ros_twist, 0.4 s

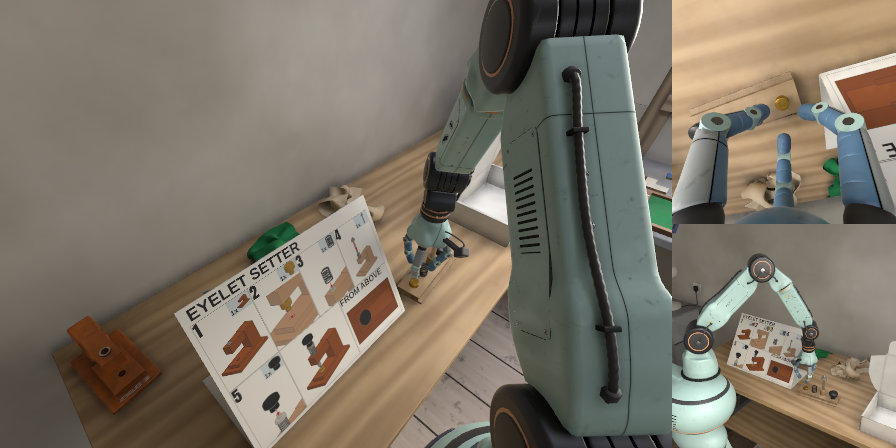R 320 -330 910, 1 4 -100, 71 70 4, 38, tips 0 -27 147, 24 14 146, -23 14 146. Base. Camera 78 218 1503, 53 -56 -64, -72 -69 1

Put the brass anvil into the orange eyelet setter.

twist: {linear: {x: 0.010, y: -0.006, z: -0.024}, angular: {x: -0.07, y: 0.04, z: 0.02}}
gripper: {position: 0.038}
thumb: {thumb_x: 0.000, thumb_y: 0.000, thumb_z: 0.000}
index: {index_x: 0.000, index_y: 0.000, index_z: 0.000}
middle: {middle_x: 0.000, middle_y: 0.000, middle_z: 0.000}
cmd_vel: {linear: {x: 0.000, y: 0.000}, angular: {z: 0.000}}
